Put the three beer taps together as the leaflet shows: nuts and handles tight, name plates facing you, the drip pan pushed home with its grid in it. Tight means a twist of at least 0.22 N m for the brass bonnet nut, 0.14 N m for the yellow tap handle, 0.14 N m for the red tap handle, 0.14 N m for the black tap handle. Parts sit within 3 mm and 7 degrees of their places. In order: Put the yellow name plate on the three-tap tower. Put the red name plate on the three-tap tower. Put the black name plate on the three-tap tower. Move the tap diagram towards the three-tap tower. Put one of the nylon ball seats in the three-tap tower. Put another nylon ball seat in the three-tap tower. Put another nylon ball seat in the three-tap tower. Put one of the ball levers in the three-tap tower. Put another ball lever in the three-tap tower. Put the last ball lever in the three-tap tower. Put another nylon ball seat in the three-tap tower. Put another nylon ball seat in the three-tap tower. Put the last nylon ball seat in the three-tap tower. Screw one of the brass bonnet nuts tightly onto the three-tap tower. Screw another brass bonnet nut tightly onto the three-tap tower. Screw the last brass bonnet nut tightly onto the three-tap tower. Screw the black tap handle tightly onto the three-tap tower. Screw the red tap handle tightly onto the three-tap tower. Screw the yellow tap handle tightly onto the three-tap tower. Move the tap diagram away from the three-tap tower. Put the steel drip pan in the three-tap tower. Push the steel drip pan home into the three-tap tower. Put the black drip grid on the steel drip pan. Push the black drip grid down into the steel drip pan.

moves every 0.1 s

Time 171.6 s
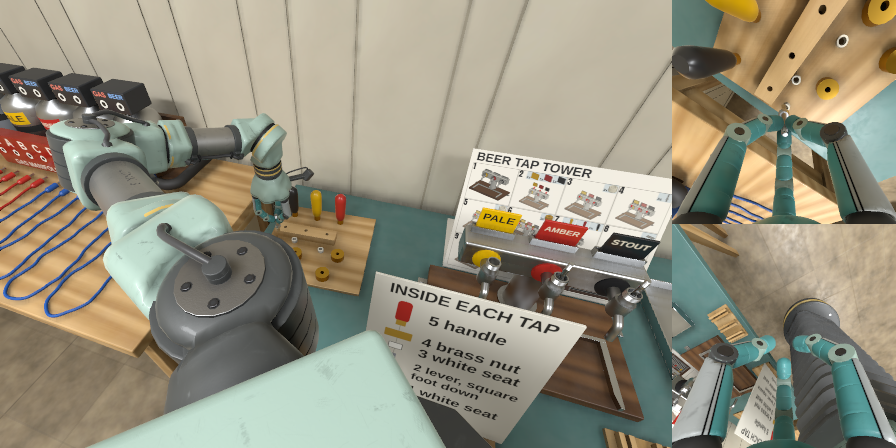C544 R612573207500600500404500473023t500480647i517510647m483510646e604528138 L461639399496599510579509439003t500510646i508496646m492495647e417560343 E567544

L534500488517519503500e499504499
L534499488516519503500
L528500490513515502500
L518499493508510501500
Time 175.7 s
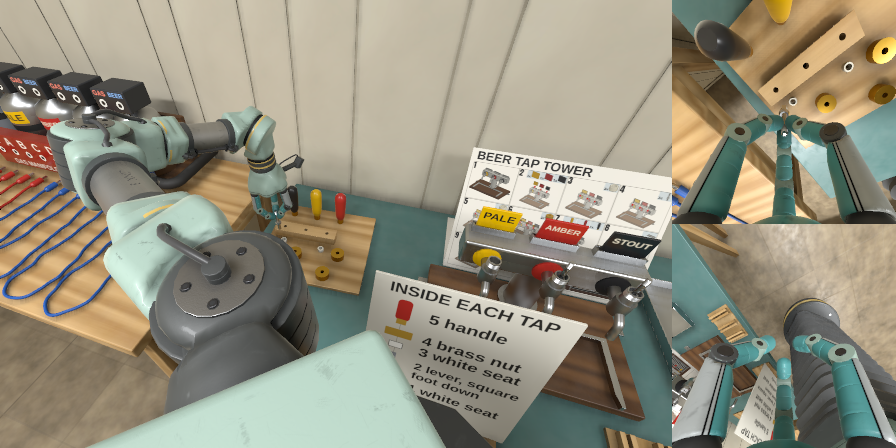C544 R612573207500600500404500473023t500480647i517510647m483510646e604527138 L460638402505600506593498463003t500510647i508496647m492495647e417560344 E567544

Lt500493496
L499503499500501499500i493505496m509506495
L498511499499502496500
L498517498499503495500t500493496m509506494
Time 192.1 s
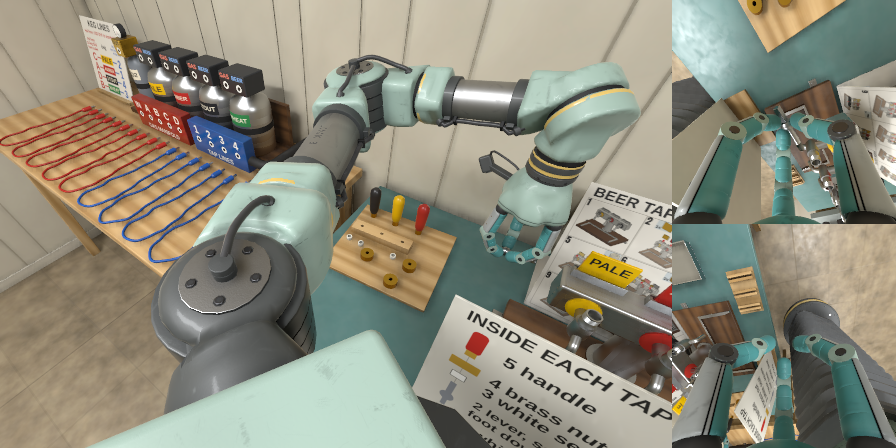C544 R611574207500600500404500473023t500480647i517510647m483510646e602528137 L570599335500600500551500586010t500517646i511494646m491494645e508550368 E567544

L524499481500507500500 B500500526
L524498480500507500500 B500500527
L523498480500507500500 B500500526
L523498479500507499500 B500500526
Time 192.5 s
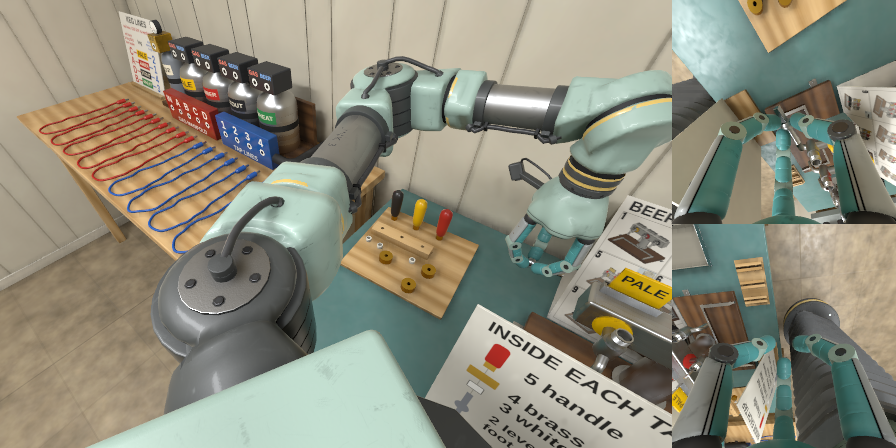C544 R611574207500600500404500473023t500480647i517510647m483510646e603528138 L577599330500600500557500582010t500517646i511494646m491494645e516549364 E567544

L522499479500506499500 B500500526
L522499480500506499500 B500500526
L521499480500506500500 B500500525
L520499479500507500500 B500500524
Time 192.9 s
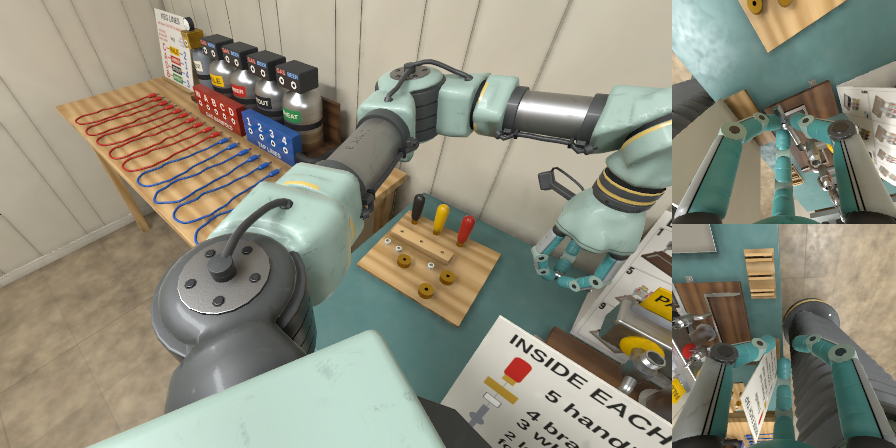C544 R611574207500600500404500473023t500480647i517510647m483510646e602528137 L585599323500600500563500578010t500517646i511494646m491494645e526549360 E567544

L519498479500507500500 B500500524
L519498479500506500500 B500500524
L518498480500506500500 B500500523
L517499480500506499500 B500500522
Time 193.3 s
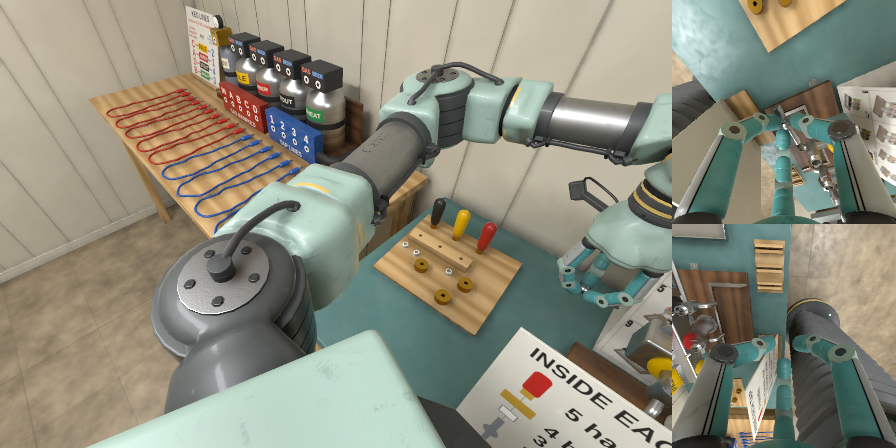C544 R611574207500600500404500473023t500480647i517510647m483510646e602528137 L591599317500600500568501573010t500517646i511494646m491494645e533548356 E567544

L516499481500506499500 B500500521
L515499481500505499500 B500500520
L513498482500505500500 B500500519
L512498483500505500500 B500500518
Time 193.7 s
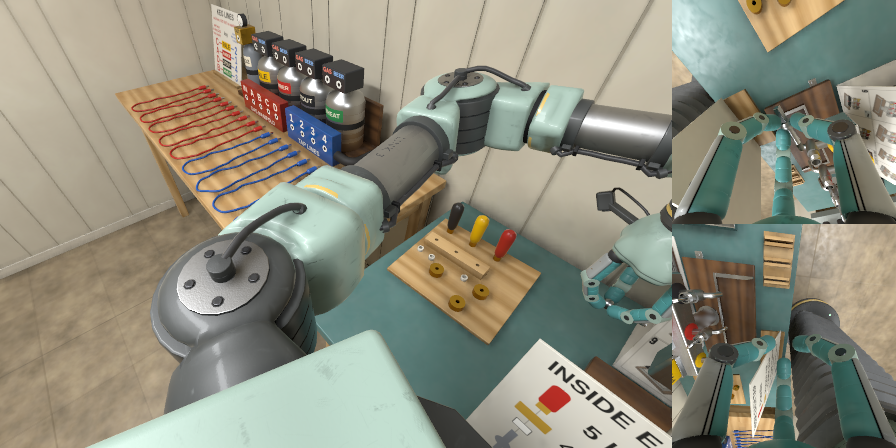C544 R611574207500600500404500473023t500480647i517510647m483510646e602528138 L596599311500600500572500569010t500517646i511494646m491494645e539548351 E567544

L511498484500504500500 B500500517
L511499485500504500500 B500500516
L510499486500504500500 B500500515
L508499487 B500500513
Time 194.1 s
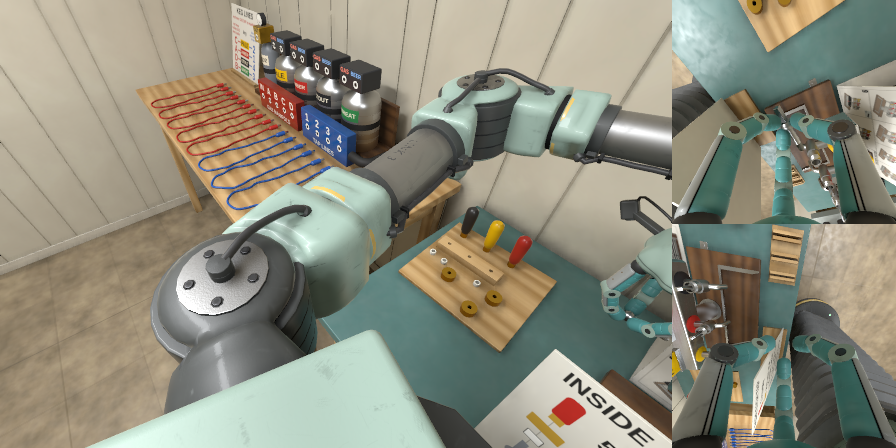C544 R611574207500600500404500473023t500480647i517510647m483510646e602528138 L600599307500600500575500566010t500517646i511494646m491494645e543547348 E567544

L507499488500503499500 B500500512
L506499489500503499500 B500500511
L505499490 B500500510
L504499491500502500500 B500500508
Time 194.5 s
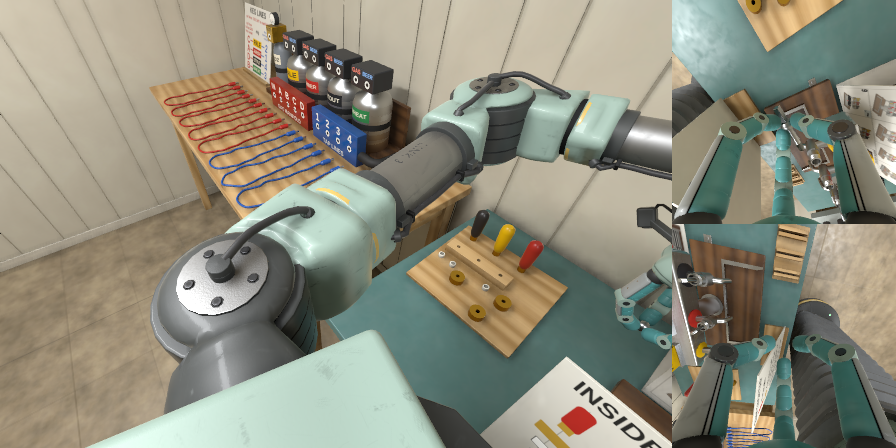C544 R611574207500600500404500473023t500480647i517510647m483510646e602528138 L603599303500600500578500563010t500517646i511494646m491494645e546547345 E567544

L503498493500502500500 B500500506
L503498495 B500500505
L502498496
B500500502
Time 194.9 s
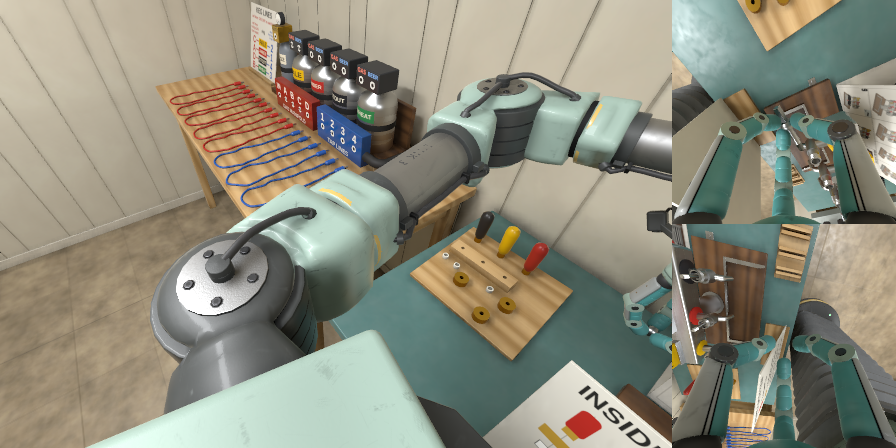C544 R611574207500600500404500473023t500480647i517510647m483510646e602528138 L604599301500600500579500562010t500517646i511494646m491494645e547547343 E567544

hold
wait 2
E495499
E476499
E446498
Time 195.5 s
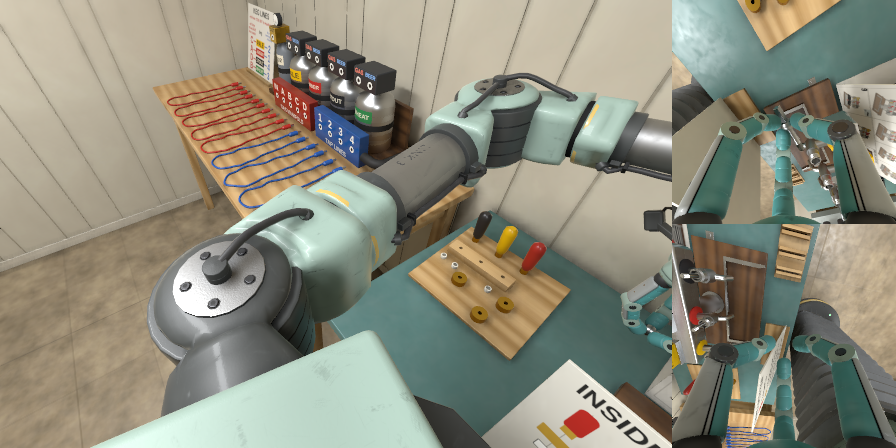C544 R612574209500600500404500471023t500480647i517510647m483510646e604528141 L602599303500600500577500564010t500517646i511494646m491494645e545547344 E565544

E410497
E380496
E361495
E355495
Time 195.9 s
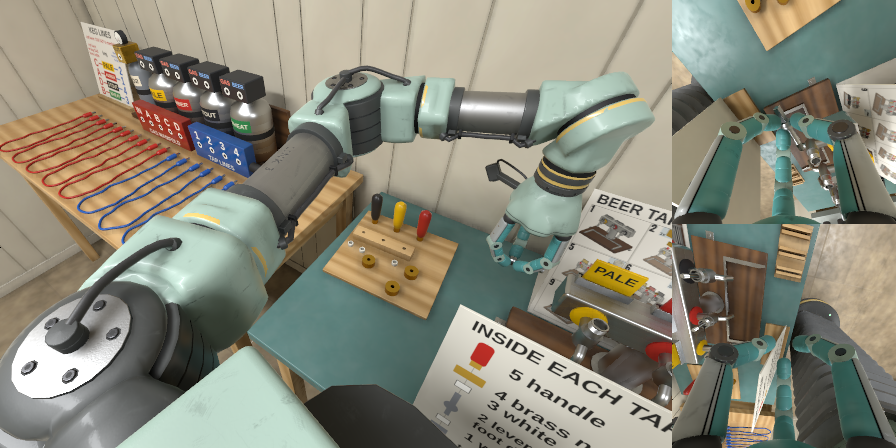C543 R610574257500600500425500434023t500480647i517510647m483510646e631528191 L563599338500600500544500590010t500517646i511494646m491494645e494547352 E541543

E364495
E387496
E422497
hold
